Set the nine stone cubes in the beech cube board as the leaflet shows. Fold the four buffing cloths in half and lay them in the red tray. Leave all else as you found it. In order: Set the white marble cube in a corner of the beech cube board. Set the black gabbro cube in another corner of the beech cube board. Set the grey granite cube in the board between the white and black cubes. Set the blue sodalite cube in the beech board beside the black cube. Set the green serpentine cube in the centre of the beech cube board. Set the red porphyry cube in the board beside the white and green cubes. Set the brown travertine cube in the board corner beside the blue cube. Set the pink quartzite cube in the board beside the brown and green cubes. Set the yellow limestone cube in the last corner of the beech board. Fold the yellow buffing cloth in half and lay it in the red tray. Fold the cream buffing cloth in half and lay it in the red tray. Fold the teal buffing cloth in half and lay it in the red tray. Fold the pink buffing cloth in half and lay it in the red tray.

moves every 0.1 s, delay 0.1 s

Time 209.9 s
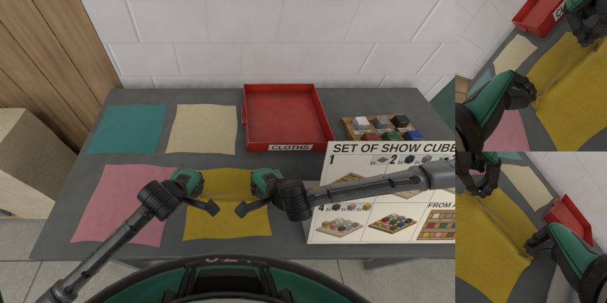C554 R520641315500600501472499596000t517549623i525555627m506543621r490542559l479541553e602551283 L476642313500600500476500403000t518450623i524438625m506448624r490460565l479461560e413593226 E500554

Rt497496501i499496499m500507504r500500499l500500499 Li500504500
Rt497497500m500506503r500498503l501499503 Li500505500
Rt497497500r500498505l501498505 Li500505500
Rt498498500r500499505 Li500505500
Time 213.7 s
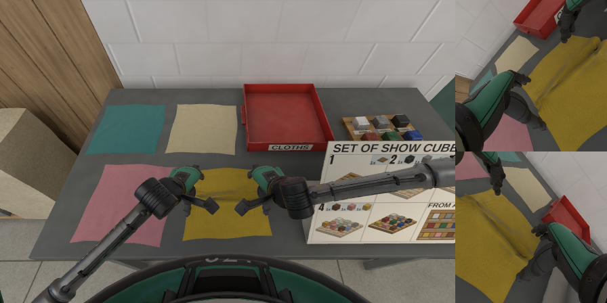C554 R520638315500600501472499596096t515488623i522606624m504606625r487604622l472602604e603550283 L476639313500600500476500403096t515512623i521396625m504394625r488394622l471395602e413593226 E500554

Rr500502500
hold
Rl500500501
Rl500500501
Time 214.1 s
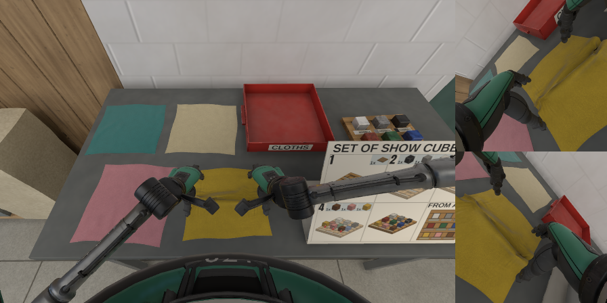C554 R520638315500600501472499596096t515487623i521606624m504606625r488607622l472605602e603550283 L476639313500600500476500403096t515512623i521396625m504394625r488394622l471395602e413593226 E500554

hold
hold
hold
Rl500501500
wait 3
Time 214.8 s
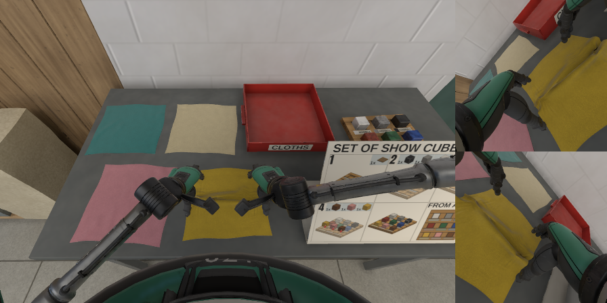C554 R520638315500600501472499596096t515487623i521606624m504606625r487607622l472605602e603550283 L476639313500600500476500403096t515512623i521396625m504394625r488394622l471395602e413593226 E500554

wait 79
R500501500t500510502i500491501m500495500r500495500l500497502 L500500500t500490502i500504501m500504500r500504500l501503502
R499502499t500516502i500485501m500490500r500490500l501493504 L501502500t500485502i500510501m500510500r500510500l501507504
R499502499t500516501i500485501m500488500r500488500l501492504 L501503500501500500500t500484501i500510500m500512500r500511500l501509504
R499503499501500500500t500512500i500487500m500488500r500489500l501491504 L501503500t500489500i500507499m500512500r500511500l500509504
R499504499t500511500i500489500m500488500r500488500l500491504 L501503499t500491500i500507499m500512500r500511500l500508503
